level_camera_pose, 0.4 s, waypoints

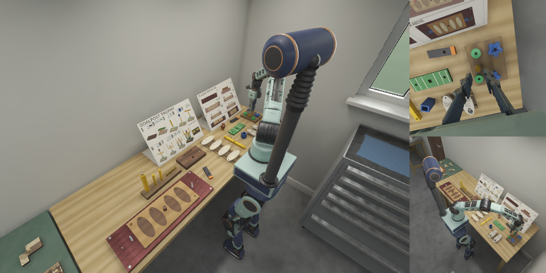R 384 849 1329, 0 100 0, 68 0 74, 34. Base. Camera 942, 0 65 76, 100 0 0
R596712582500600500568500574034 B500500500

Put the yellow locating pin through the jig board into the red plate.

R595719584500600501568499574034
